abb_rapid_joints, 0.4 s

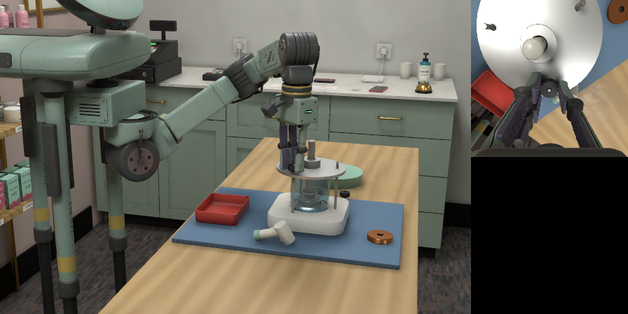R joints -45 119 69 98 58 105 70, 653 -92 166, 0 0 -100, 74 -67 0, 23. Torso joints 602. Base. Camera 879 -1408 564, -25 93 -28, 96 26 0
MoveAbsJ [-45.4,118.5,68.7,98.0,57.6,104.6,69.6], vmax, fine, tool0;
g_MoveTo 23.3;
Set_torso [602.2];
Set_base [0.0,0.0,0.0];

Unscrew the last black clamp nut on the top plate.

MoveAbsJ [-45.4,118.6,68.9,98.1,57.6,104.5,16.9], vmax, fine, tool0;
g_MoveTo 14.5;
Set_torso [603.1];
